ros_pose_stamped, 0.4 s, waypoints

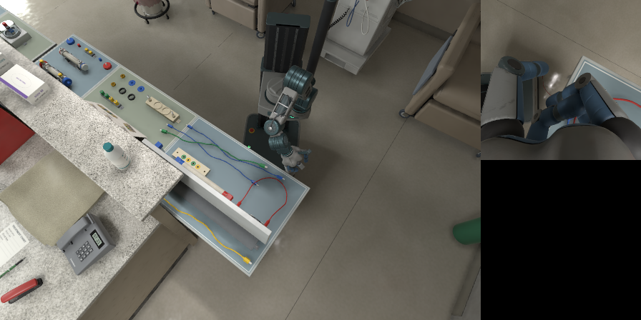R 482 154 911, 0 51 -86, 71 -61 -36, 46, tips 0 -39 158, -17 0 125, 0 26 158, 23 0 96. Base. Camera 1086 -28 2247, -40 -9 -91, -15 99 -3
pose: {position: {x: 0.4820, y: 0.1540, z: 0.9107}, orientation: {x: -0.892, y: -0.368, z: -0.102, w: 0.241}}
gripper: {position: 0.0461}
thumb: {thumb_x: 0.0000, thumb_y: -0.0388, thumb_z: 0.1578}
index: {index_x: -0.0166, index_y: 0.0000, index_z: 0.1250}
middle: {middle_x: 0.0000, middle_y: 0.0262, middle_z: 0.1576}
ring: {ring_x: 0.0225, ring_y: 0.0000, ring_z: 0.0955}
base: {forward: 0.0000, left: 0.0000, turn_left: 0.000}

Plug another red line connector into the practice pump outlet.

pose: {position: {x: 0.4029, y: 0.2257, z: 0.8552}, orientation: {x: -0.784, y: -0.531, z: -0.027, w: 0.322}}
thumb: {thumb_x: 0.0000, thumb_y: -0.0384, thumb_z: 0.1579}
index: {index_x: -0.0202, index_y: 0.0000, index_z: 0.1205}
middle: {middle_x: 0.0000, middle_y: 0.0268, middle_z: 0.1578}
ring: {ring_x: 0.0234, ring_y: 0.0000, ring_z: 0.0989}
